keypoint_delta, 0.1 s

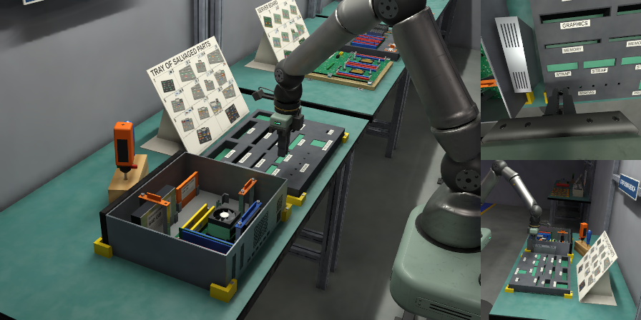R 138 680 1282, 0 100 0, 44 0 90, 8. Base. Camera 800, 2 49 87, 100 -3 0

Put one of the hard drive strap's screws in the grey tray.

R532518528505500506498500493 B500500500
